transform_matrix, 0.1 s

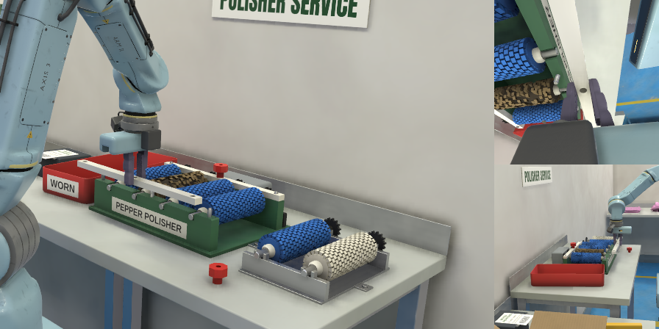R 394 73 107, 1 0 -100, -100 0 -1, 17. Camera -361 -811 404, 75 62 -22, 65 -76 7
matrix: 0.000 -1.000 0.013 0.394 -1.000 0.000 -0.003 0.073 0.003 -0.013 -1.000 0.107; gripper: 0.017

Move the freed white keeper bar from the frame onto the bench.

matrix: 0.000 -1.000 0.003 0.373 -1.000 0.000 0.001 0.072 -0.001 -0.003 -1.000 0.061; gripper: 0.000
